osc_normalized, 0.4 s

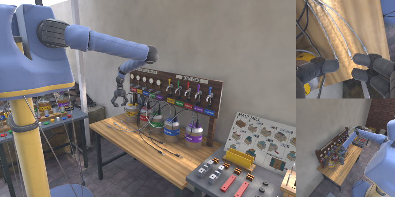R 629 71 237, 4 15 -99, -94 34 1, 22, tips 0 -23 159, 15 22 160, -15 22 160. Base. Camera -212 -1355 845, 61 73 -31, 77 -64 2

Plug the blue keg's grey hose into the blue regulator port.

[-0.295, 0.372, -0.528, 0.014, 0.014, 0.570, 0.71, 0.000, 0.000, 0.000, 0.000, 0.000, 0.000, 0.000, 0.000, 0.000, 0.000, 0.000, 0.000]
